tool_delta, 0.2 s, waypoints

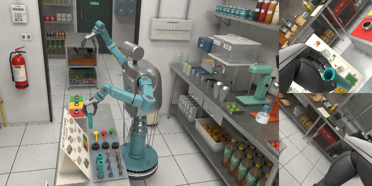R -430 553 2129, 0 100 0, -94 0 -34, 96, tips 15 -12 123, 21 106 124, 4 106 125. L -272 807 1344, 0 100 0, 100 0 7, 28, tips 15 -25 124, 24 -68 125, 6 -67 125. Base. Camera 1039, 3 42 91, 100 -8 0

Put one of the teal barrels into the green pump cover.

R500500500 L550480496500500500485t501481495i498509498m500509497 B500500500
